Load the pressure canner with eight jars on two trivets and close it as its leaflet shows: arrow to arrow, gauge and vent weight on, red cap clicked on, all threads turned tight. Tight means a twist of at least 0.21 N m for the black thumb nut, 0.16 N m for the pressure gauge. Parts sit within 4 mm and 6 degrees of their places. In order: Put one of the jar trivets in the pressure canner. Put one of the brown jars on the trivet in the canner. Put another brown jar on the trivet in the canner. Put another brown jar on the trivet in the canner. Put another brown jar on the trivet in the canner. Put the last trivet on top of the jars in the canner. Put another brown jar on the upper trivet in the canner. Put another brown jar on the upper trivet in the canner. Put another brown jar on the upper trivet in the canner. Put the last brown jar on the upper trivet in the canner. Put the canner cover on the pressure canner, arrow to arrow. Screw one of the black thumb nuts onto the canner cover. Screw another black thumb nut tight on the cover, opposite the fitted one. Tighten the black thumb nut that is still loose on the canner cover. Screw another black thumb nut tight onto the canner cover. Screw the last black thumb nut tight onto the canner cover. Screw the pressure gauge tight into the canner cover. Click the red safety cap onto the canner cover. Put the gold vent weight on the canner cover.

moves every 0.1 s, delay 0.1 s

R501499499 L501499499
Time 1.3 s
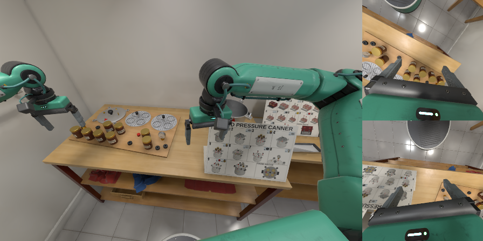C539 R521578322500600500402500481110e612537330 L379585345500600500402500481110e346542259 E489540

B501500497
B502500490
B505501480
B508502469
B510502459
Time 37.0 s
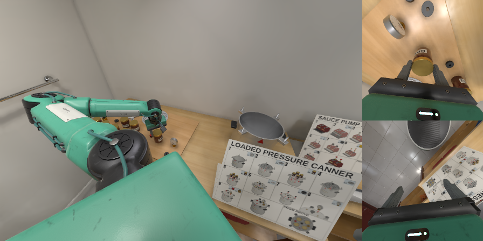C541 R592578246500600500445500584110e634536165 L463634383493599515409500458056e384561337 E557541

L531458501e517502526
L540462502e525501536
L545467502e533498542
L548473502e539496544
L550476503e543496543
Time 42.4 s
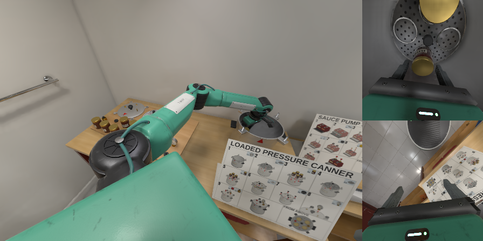C541 R591577246500600500445500584110e633536165 L603642394494599515409501458074e515568374 E557541

hold
hold
L499493499
L499485499
L499471499
L499459499
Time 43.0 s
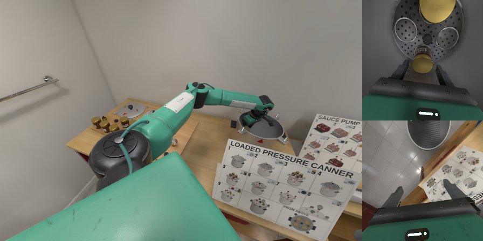C541 R591577246500600500445500584110e633536165 L603637394494599515409501458074e514566375 E557541

L499448500
L499443500
L495442500
L489445500500499500500
L474454501499496500500
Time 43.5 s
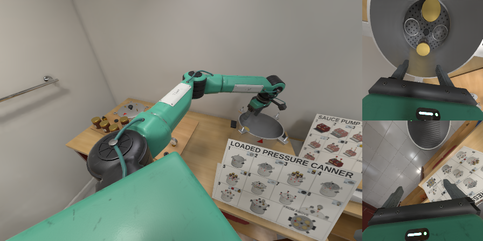C541 R591577246500600500445500584110e633536165 L601608394495599515409502458074e510553377 E557541

L459466502498492500503
L448480504497488499500
L443491504496487498500
L441499504496487498500
L442501504496486498500e445502509
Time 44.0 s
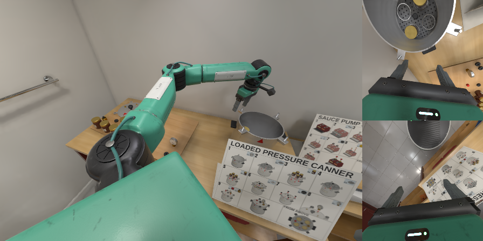C541 R592577246500600500445500584110e634536165 L572599396496600508421502439077e485550384 E557541

L442503503496486498500
L442504503497486498500
L443506503497486498500
L443507503496486498500
L443510503496487497500
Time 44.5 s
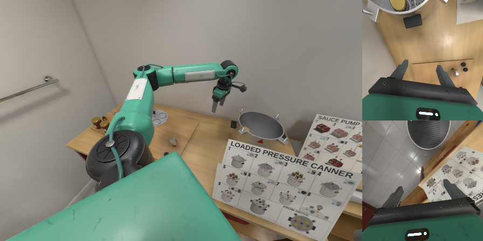C541 R592577246500600500445500584110e634536165 L542602398499600502439501421077e454554385 E557541

L444511503497487497500
L445511503498486497500
L445511503498486497500
L445512503498487497500
L446512503498487497500
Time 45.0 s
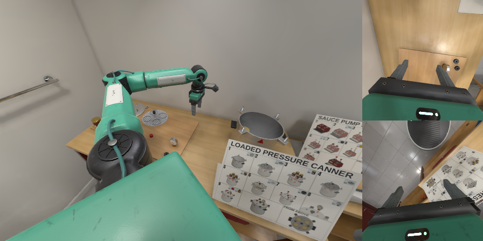C541 R592577246500600500445500584110e634536165 L513609400506600499460501408077e424557375 E557541

L445512503498486497500
L445511503498486496500
Re500500501 L445511504499487496500e457503466
L445511504499487496500e460505464
L446511504499487496500e464504464
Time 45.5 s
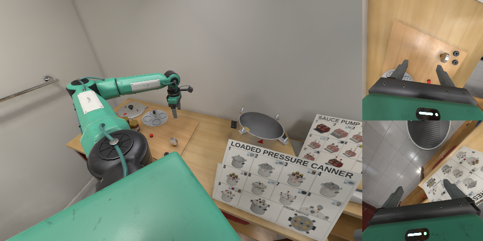C541 R592577246500600500445500584110e634536165 L487615402513599498482501402077e399559357 E557541

L446512504499487497500e468503464
L446512504500487497500
L446511504500486496500
L445511505500486496500
L445511505500487496500e479506464
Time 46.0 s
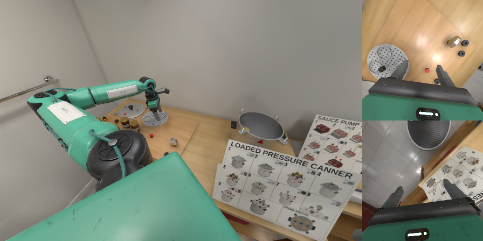C541 R592578246500600500445500584110e635537165 L458623405520598501507500400077e384560337 E557541

L445511505501487496500
L445511505501486496500
L445511505501487497500e487505470
L446511505501487497500e490508474
L450511504501488497500e492508477
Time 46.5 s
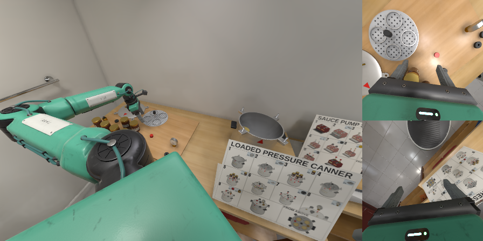C541 R592577247500600500445500584110e635536165 L427630408526596509532500405077e376563320 E557541

L456510504501489497500e494509480
L471510503501492498500e497507489
L487510501501495499500
L496506500
hold
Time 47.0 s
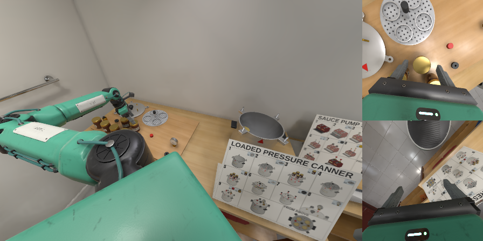C541 R592577247500600500445500584110e635536165 L416635409528595513542500409077e374566314 E557541

hold
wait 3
L501499499
hold
hold
hold
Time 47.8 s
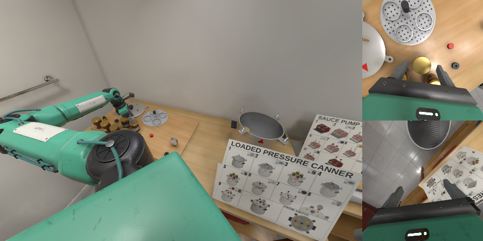C541 R592577247500600500445500584110e635536165 L416635409528595513542500409077e374566314 E557541

L500502498
L500507498
L499512499
L499515500
L499514499
L499509499e501507500
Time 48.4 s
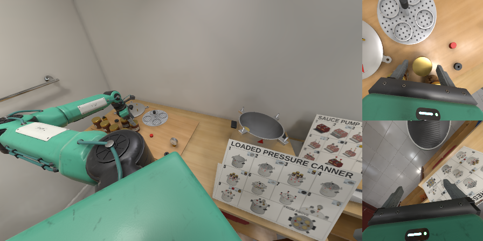C541 R592577247500600500445500584110e635536165 L416641409528595513542500409077e375567315 E557541

L499504498e500505498
hold
hold
L500498499500500500460
L500499499500500500460
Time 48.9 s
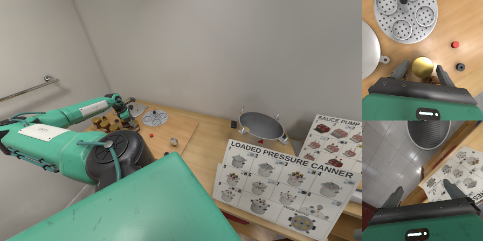C541 R592577247500600500445500584110e635536165 L416643409528595513542500409069e375569315 E557541

L500499499500500500460
L499499499500500500490
L499499499500500500490
L500499499500500500490
L500499499
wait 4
L500493499
L502486498
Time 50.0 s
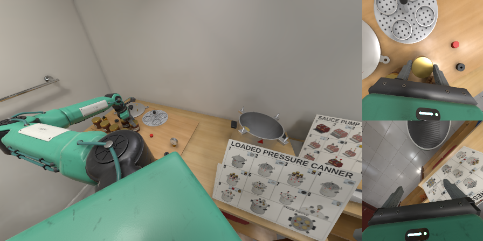C541 R592577247500600500445500584110e635536165 L416643409528595513542500409056e375568315 E557541

L510476497
L521470496e500493502
L536471494
L547476493
L551480493
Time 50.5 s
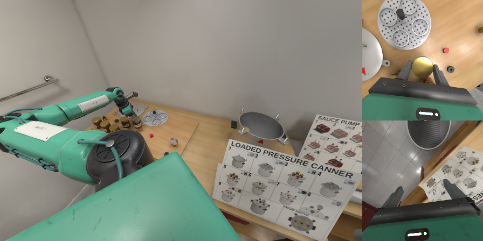C541 R592577247500600500445500584110e635536165 L428631408528595513542500409056e375564318 E557541

L552481493e506496518
L552481492e508498521
L552480492e510499524
L552481492
L552481492
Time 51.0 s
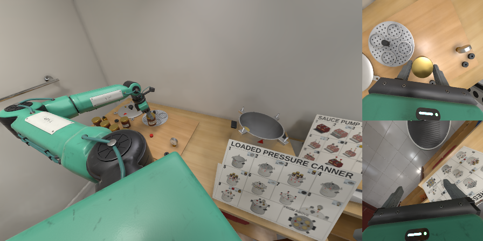C541 R592577246500600500445500584110e635536165 L456621405528595513542500409056e380561329 E557541

L551481492
L552480492e521499534
L552481492e524501536
L552481493e527499537
L551481492
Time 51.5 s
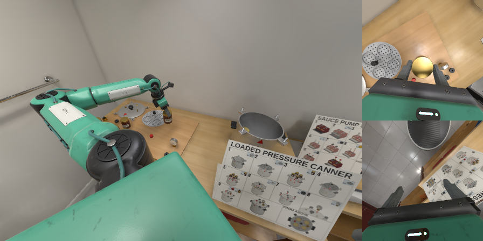C541 R592578246500600500445500584110e634536165 L486611401528595513542500409056e391560347 E557541

L551480492
L551481492
L552481492
L552480492
L552480492
